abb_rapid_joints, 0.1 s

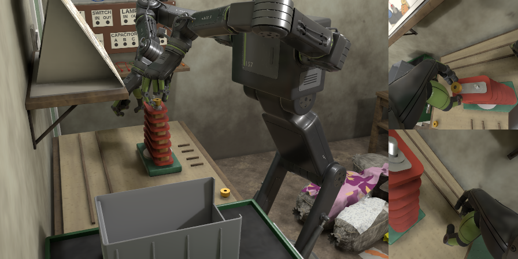R joints 111 56 -122 123 54 -60 79, 475 -219 118, 0 -1 -100, 100 0 0, 23, tips 17 20 106, 17 73 107, 6 44 74, -10 40 66, -22 39 59. L joints 116 9 -104 102 76 -80 98, 472 -42 222, 0 0 -100, -100 -8 0, 31, tips 15 -24 124, 23 -70 126, 6 -70 125, -10 -40 66, -22 -39 60. Torso joints 465. Base. Camera 1093 956 630, -55 -73 -40, -80 61 -1
T_ROB_R: MoveAbsJ [111.4,55.6,-121.7,122.7,54.0,-60.2,79.5], vmax, fine, tool0;
T_ROB_R: g_MoveTo 22.7;
T_ROB_R: Set_thumb [16.6,20.4,106.0];
T_ROB_R: Set_index [16.6,72.6,107.3];
T_ROB_R: Set_middle [6.3,43.5,74.1];
T_ROB_R: Set_ring [-10.2,40.0,66.0];
T_ROB_R: Set_little [-21.5,39.4,59.5];
T_ROB_L: MoveAbsJ [115.8,9.5,-103.7,101.6,76.1,-79.8,98.5], vmax, fine, tool0;
T_ROB_L: g_MoveTo 31.3;
T_ROB_L: Set_thumb [15.1,-23.6,124.4];
T_ROB_L: Set_index [23.4,-69.5,125.8];
T_ROB_L: Set_middle [5.8,-70.4,125.1];
T_ROB_L: Set_ring [-9.9,-40.0,65.9];
T_ROB_L: Set_little [-21.5,-38.6,59.8];
Set_torso [465.1];
Set_base [0.0,0.0,0.0];

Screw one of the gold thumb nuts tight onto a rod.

T_ROB_R: MoveAbsJ [111.5,55.5,-121.6,122.7,54.1,-60.2,79.4], vmax, fine, tool0;
T_ROB_R: g_MoveTo 23.2;
T_ROB_R: Set_thumb [16.3,20.3,106.0];
T_ROB_R: Set_index [16.8,72.9,107.1];
T_ROB_R: Set_middle [6.3,43.5,73.5];
T_ROB_R: Set_ring [-10.3,39.9,65.9];
T_ROB_R: Set_little [-20.9,38.7,58.9];
T_ROB_L: MoveAbsJ [116.3,0.9,-104.5,92.4,83.4,-93.1,118.0], vmax, fine, tool0;
T_ROB_L: g_MoveTo 31.5;
T_ROB_L: Set_thumb [15.3,-23.6,124.4];
T_ROB_L: Set_middle [5.8,-70.7,125.1];
T_ROB_L: Set_ring [-10.0,-39.9,65.8];
T_ROB_L: Set_little [-21.3,-38.6,59.8];
Set_torso [464.2];
Set_base [0.0,0.2,0.0];
